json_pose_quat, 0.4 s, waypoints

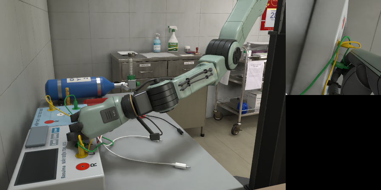R 798 333 84, 59 -68 -44, 76 65 2, 0, tips 20 41 129, 25 66 133, 8 54 75, -14 52 67. Base. Camera 716 999 385, -15 -95 -29, -99 15 0
{"arm": {"position": [0.798, 0.333, 0.084], "rotation": [0.486, 0.362, 0.766, -0.214], "gripper": 0.000, "thumb": [0.020, 0.041, 0.129], "index": [0.025, 0.066, 0.133], "middle": [0.008, 0.054, 0.075], "ring": [-0.014, 0.052, 0.067]}, "base": [0.000, 0.000, 0.000]}

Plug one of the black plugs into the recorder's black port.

{"arm": {"position": [0.798, 0.332, 0.088], "rotation": [0.488, 0.359, 0.765, -0.218], "thumb": [0.023, 0.049, 0.126], "index": [0.026, 0.056, 0.127], "middle": [0.008, 0.055, 0.075], "ring": [-0.014, 0.052, 0.066]}}
